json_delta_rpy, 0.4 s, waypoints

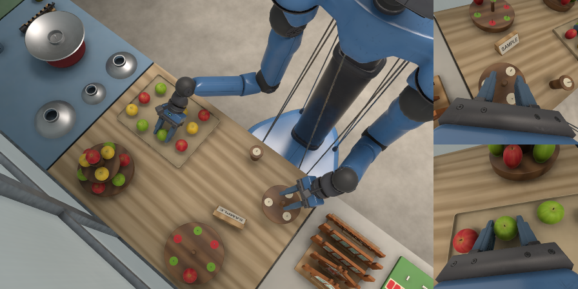R 493 -425 31, 72 1 -69, 1 -100 0, 47. L 429 97 133, 52 -43 -73, -63 -77 0, 40. Base. Camera 760 61 1373, -26 -21 -94, -62 78 0

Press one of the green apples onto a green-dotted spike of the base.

{"right": {"position": {"x": 36.5, "y": 38.4, "z": 48.9}, "rotation": {"roll": 0.0, "pitch": 0.0, "yaw": 3.6}, "grip": 0.43}, "left": {"position": {"x": 0.0, "y": 0.1, "z": 0.0}}, "base": {"forward": -0.1, "left": -0.1, "turn_left": 0.0}}
